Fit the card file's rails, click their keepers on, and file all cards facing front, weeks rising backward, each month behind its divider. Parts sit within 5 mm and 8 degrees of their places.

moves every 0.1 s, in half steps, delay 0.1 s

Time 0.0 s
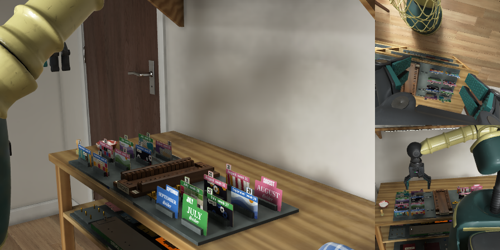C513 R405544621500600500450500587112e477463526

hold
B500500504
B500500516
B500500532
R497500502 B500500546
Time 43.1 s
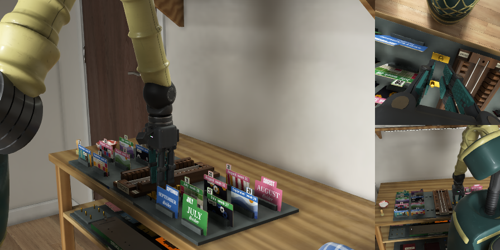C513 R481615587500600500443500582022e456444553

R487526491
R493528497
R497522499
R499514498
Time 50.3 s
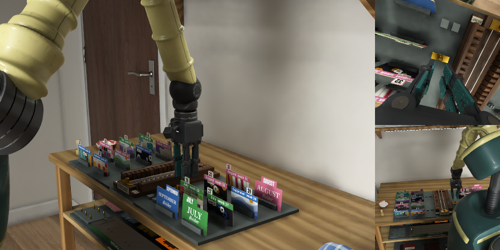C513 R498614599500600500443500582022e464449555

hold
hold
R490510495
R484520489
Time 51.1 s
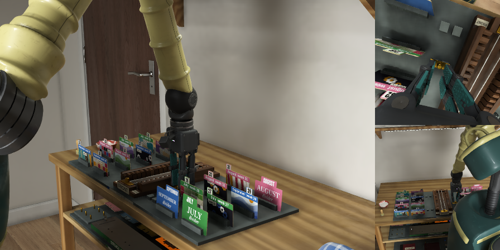C513 R495621597500600500443500582022e465452558

hold
R500500500
R500500500500500500485
hold
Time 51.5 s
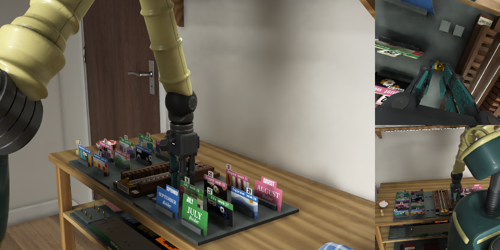C513 R495622597500600500443500582022e466454559

hold
hold
hold
R500500500500500500495
hold
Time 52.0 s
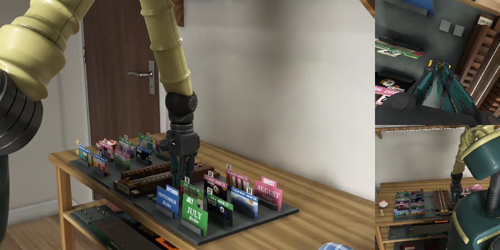C513 R495622597500600500443500582011e466454559

hold
R498480501
R499460503
R503444512
R511442529
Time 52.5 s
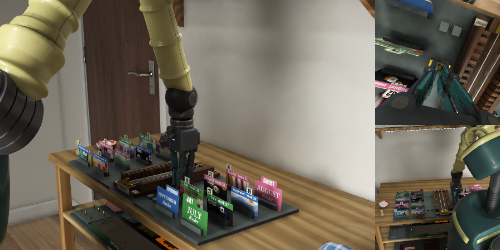C513 R495618597500600500443500582011e464451557

R526462559
R537486588
R542502599
R542508599
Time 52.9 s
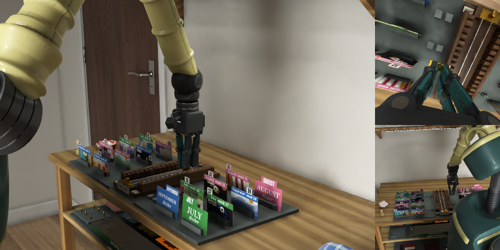C513 R501610613499600499443500582011e462453560

R541508597
R540512596502500499500
R536516586
R530518573
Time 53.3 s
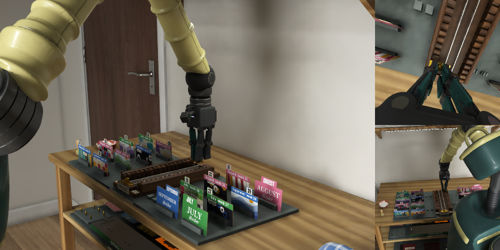C513 R509611631499600499443500582011e465462568

R519516545
R508512516
R502506503
hold
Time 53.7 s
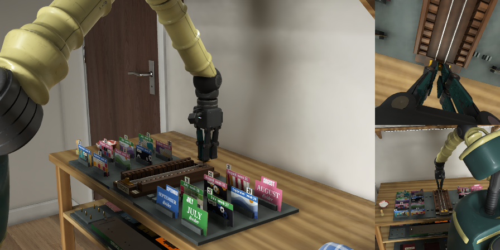C513 R514615642500600499443500582011e467470574

hold
R499504498
R499506498
R500508500
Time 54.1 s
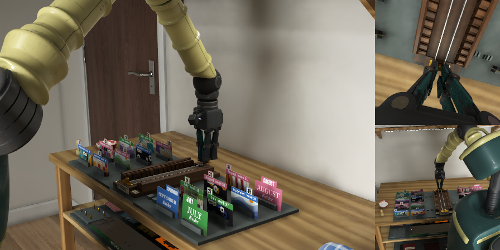C513 R514616642500600500443500582011e467470574

R498512501
R497514499
R500516500
R500510500
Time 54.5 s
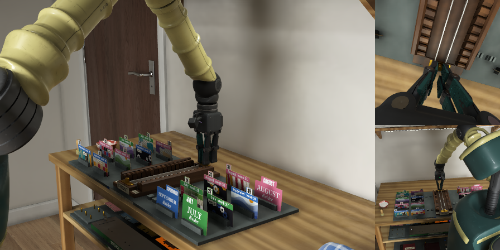C513 R514619642500600500443500582011e468472575

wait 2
R500502500
R500498500
R500496500
hold
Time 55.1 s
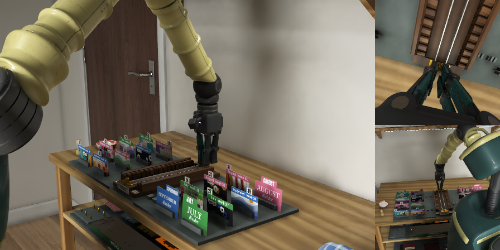C513 R514619642500600500443500582011e468472575

hold
R500496500500500500514
R500496500500500500513
hold
hold
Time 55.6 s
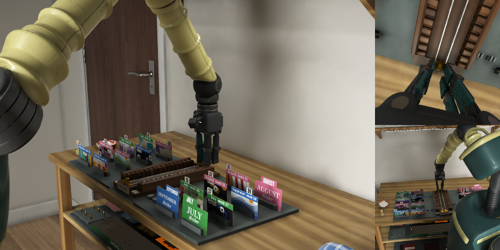C513 R514618642500600500443500582024e468471575

R500490500
R499470498500498500500
R496446486500490500500
R495428465500480500500
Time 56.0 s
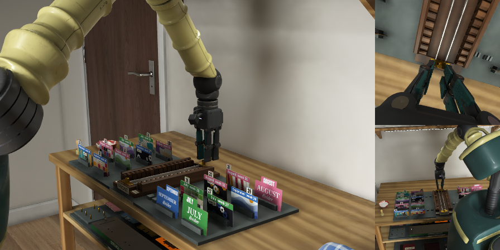C513 R514614642500600500441500581024e467470574

R493434448500470500500
R492454439500466500500
R490472433500464500500
R490482428498464501500
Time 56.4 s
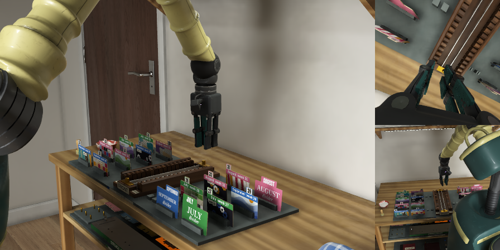C513 R512601628500600501422500563024e468454558

R491488427498464501500
R490494425498464501500
R490498425500466500500
R490500425499466498500
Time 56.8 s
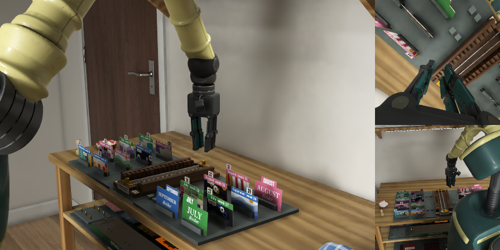C513 R510599613500600500409500542024e472449548

R491500427499464498500
R490502425498464501500
R490502425498466501500
R490502425500466500500
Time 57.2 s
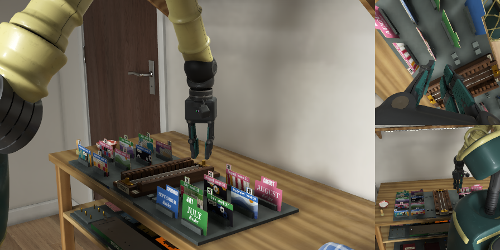C513 R508600597500600500401500516024e476444536

R489502427500464500500
R490500428498464501500
R493502426497466499500
R492502424499466498500
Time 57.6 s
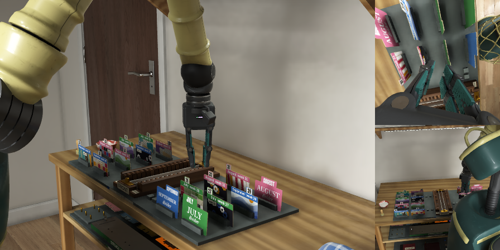C513 R506600580500600500401500489024e481440523

R489502427500464500500
R489502427498464501500
R490504425498466501500
R490504421500466500500
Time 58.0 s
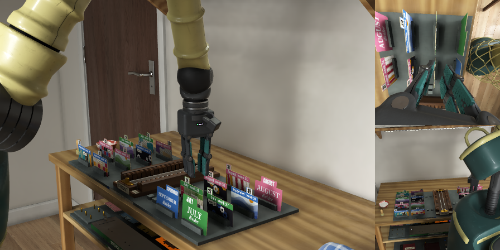C513 R504601563500600500407500462024e484438510

R489506419499470498500
R489510419499478498500
R491512437498486501500
R495512465
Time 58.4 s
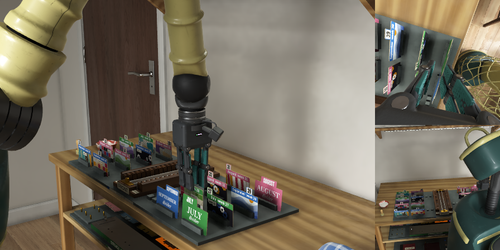C513 R502602546500600501417501444024e485436498

R499508487
hold
hold
R500500500
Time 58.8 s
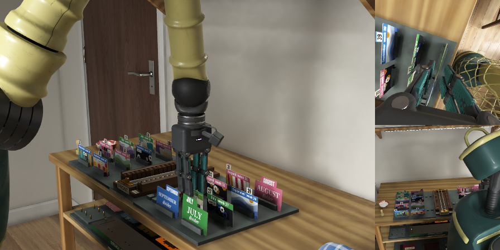C513 R501604543500600500418500443024e485436496

hold
R496504498
R488510493
R487518491
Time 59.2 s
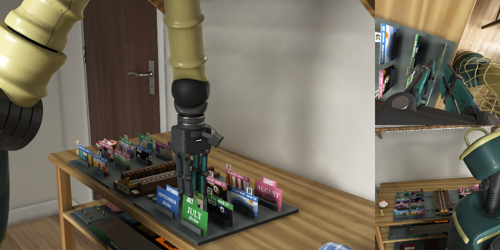C513 R500605542500600500418500443024e485436498

R492526495
R497526499
R500518500
R499508498
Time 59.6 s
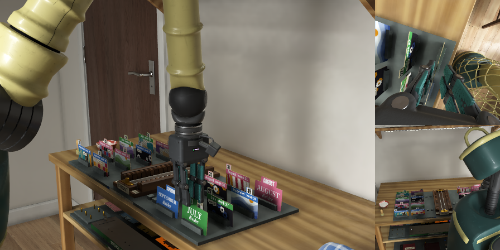C513 R500610542500600500418500443024e486438504

R497502499499500498500
hold
hold
R500500500500500500476
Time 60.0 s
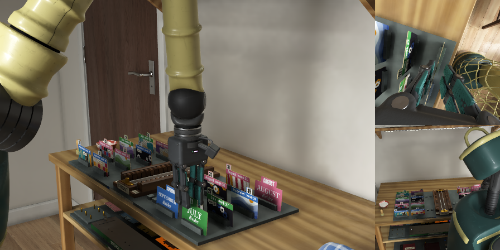C513 R499611542500600499418500443024e486438507

hold
hold
hold
hold
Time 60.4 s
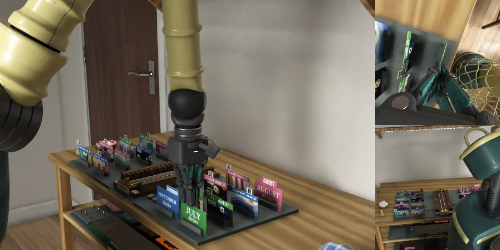C513 R500611541500600499418500443001e486438507

hold
R500490500
R500472500
R497448499e488478425
R497430499e479472404
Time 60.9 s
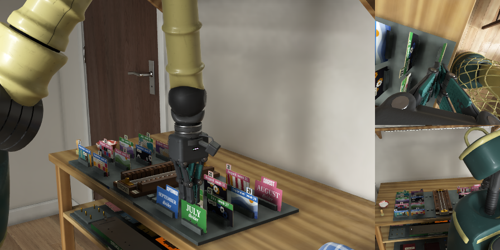C513 R500606541500600499418500443001e484435498

R492418510501500502500e469472406
R482414528e464474418
R470424550501500502500e469480451
R458444567502500503500e479488492
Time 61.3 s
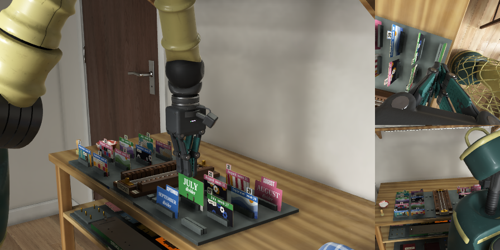C513 R497588545500600500418500443001e476430482

R450466582502500503500e487492527
R447484588504500502500e494498549
R446496589505498504500e495502563
R443504589505498504500e498506570
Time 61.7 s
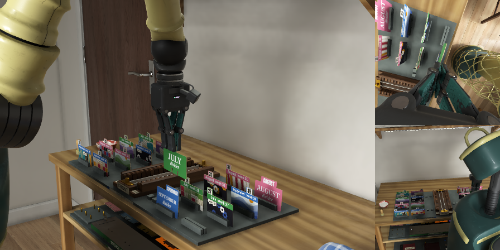C513 R488582561499600502418500443001e473428488

R444508590505500504500e497508573
R446510589505500504500
R446512589505500504500
R443516589505500504500
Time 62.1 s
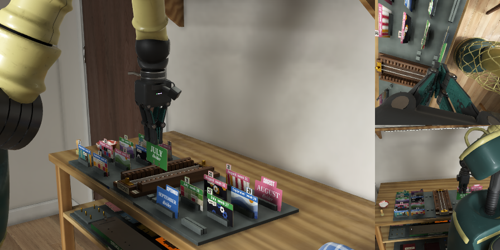C513 R476583580497600504418500443001e471429505

R444522588505500504500
R446528587507500503500
R453538575
R465550553
